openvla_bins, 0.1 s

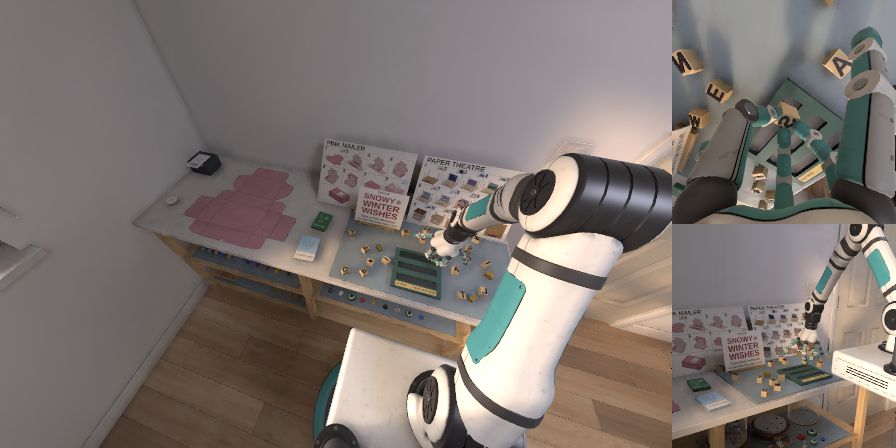R 389 122 872, 2 53 85, -59 70 -41, 19, tips 0 -18 146, 101 -33 139, 11 16 147, -9 13 145, -101 -33 139. Base. Camera 828, 0 -62 -78

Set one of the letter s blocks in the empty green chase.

127 121 132 119 130 145 7 128 128 128 128 128 128 128 128 128 128 128 128 128 128 128 128 128 128
